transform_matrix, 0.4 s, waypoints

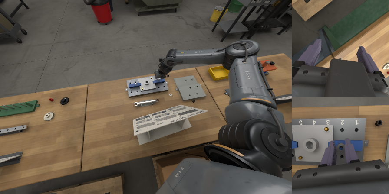R 538 -474 112, 35 -13 -93, -34 -94 0, 24. L 314 475 120, 27 22 -94, 91 28 32, 94. Base. Head -41 63. Camera 208 -42 777, 34 -30 -89, -66 -75 0
right matrix: 0.873 -0.342 0.347 0.538 -0.316 -0.940 -0.131 -0.474 0.371 0.004 -0.928 0.112; gripper: 0.024
left matrix: -0.331 0.905 0.266 0.314 0.935 0.278 0.219 0.475 0.125 0.321 -0.939 0.120; gripper: 0.094
base: 0.000 0.000 0.000
head: -0.722 1.099

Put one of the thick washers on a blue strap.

right matrix: 0.873 -0.341 0.349 0.538 -0.316 -0.940 -0.128 -0.475 0.372 0.002 -0.928 0.103; gripper: 0.021
left matrix: -0.331 0.905 0.266 0.314 0.935 0.278 0.218 0.474 0.124 0.321 -0.939 0.120
head: -0.720 1.100
